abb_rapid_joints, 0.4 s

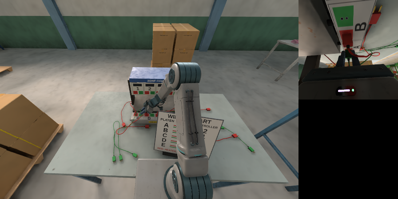R joints -4 41 6 112 64 40 44, 529 220 102, 1 64 -77, -100 1 0, 19. Torso joints 601. Base. Camera 5 151 766, 71 1 -70, 1 -100 0
MoveAbsJ [-4.4,40.9,6.2,111.6,64.3,40.0,44.1], vmax, fine, tool0;
g_MoveTo 18.9;
Set_torso [601.5];
Set_base [0.0,0.0,0.0];

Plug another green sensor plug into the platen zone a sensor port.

MoveAbsJ [-4.7,41.4,6.3,111.6,64.5,39.2,43.9], vmax, fine, tool0;
g_MoveTo 0.0;
